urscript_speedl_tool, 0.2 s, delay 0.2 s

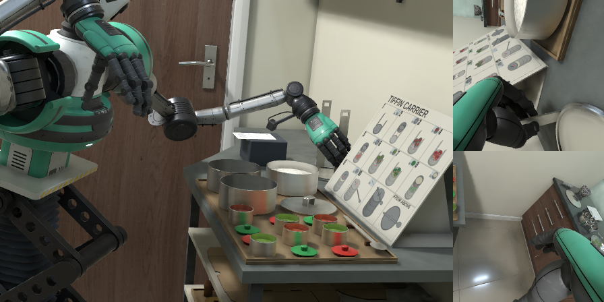R -163 223 1224, -1 100 1, 89 1 -46, 96, tips 15 -12 123, 21 106 124, 4 106 125, -13 107 122, -28 104 102. L 341 475 1979, 67 74 6, -5 -4 100, 2, tips 16 -37 124, 22 -55 124, 5 -53 124, -12 -51 121, -28 -52 110. Base. Camera 535, 2 23 97, 100 -8 0

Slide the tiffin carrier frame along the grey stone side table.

speedl(in_tool([0.000, 0.000, 0.000, 0.00, 0.00, 0.00]), a=5) # right
rq_move(0) # right
set_thumb([0.000, 0.000, 0.000]) # right
set_index([0.000, 0.000, 0.000]) # right
set_middle([0.000, 0.000, 0.000]) # right
set_ring([0.000, 0.000, 0.000]) # right
set_little([0.000, 0.000, 0.000]) # right
speedl(in_tool([0.000, 0.000, 0.000, 0.00, 0.00, 0.00]), a=5) # left
rq_move(202) # left
set_thumb([-0.005, 0.034, 0.000]) # left
set_index([0.000, -0.032, 0.005]) # left
set_middle([-0.004, -0.036, 0.005]) # left
set_ring([0.000, -0.042, 0.000]) # left
set_little([0.000, -0.040, 0.000]) # left
set_base([0.000, 0.000, 0.00])
